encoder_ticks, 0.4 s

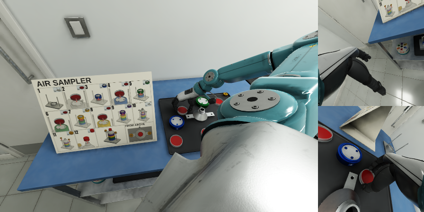R joints 66 112 -99 112 131 -22 -63, 292 -498 871, 0 0 -100, 90 44 0, 49, tips 15 13 124, 21 77 125, 4 77 125. L joints 5 10 -13 144 0 -107 16, 364 195 892, -6 0 -100, -100 0 6, 96, tips 15 12 123, 21 -106 124, 4 -106 125. Torso joints 304. Base. Head -53 46. Camera 118 -64 1361, 42 -55 -72, -80 -61 0
2798,3322,926,3324,3534,1796,1333,49,15,13,124,21,77,125,4,77,125,2103,2161,1904,3686,2052,834,2231,96,15,12,123,21,-106,124,4,-106,125,304,0,0,2048,1449,2570

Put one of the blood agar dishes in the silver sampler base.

2746,3348,1060,3354,3483,1742,1446,34,16,24,123,21,69,124,4,72,124,2103,2161,1904,3685,2052,834,2230,96,15,12,123,21,-106,124,4,-106,125,304,0,0,2048,1449,2570
